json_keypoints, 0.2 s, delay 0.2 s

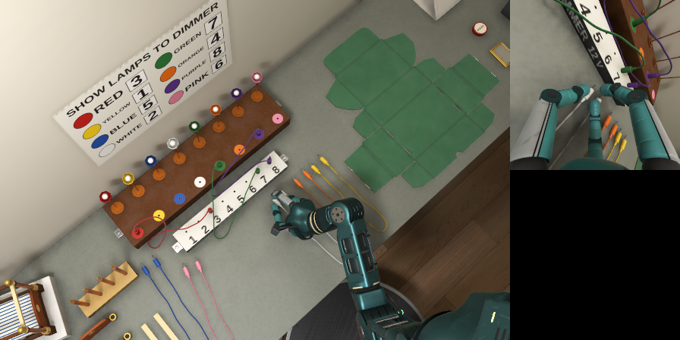R 442 -250 811, 71 -29 -64, -4 -92 38, 20, tips 0 -18 152, 15 9 152, -17 10 152. Base. Camera 352 89 2211, 13 -27 -96, -91 -41 0
{"arm": {"points": [356.2, -215.2, 887.4, 442.2, -231.7, 803.0, 440.8, -268.8, 818.4], "thumb": [0.0, -18.2, 152.4], "index": [15.4, 8.9, 152.3], "middle": [-16.6, 9.6, 152.4]}, "base": [0.0, 0.0, 0.000]}

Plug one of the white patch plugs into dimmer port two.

{"arm": {"points": [357.4, -215.5, 876.4, 443.5, -232.0, 792.1, 442.0, -269.0, 807.4], "index": [15.6, 8.4, 151.8], "middle": [-16.4, 9.3, 152.3]}}
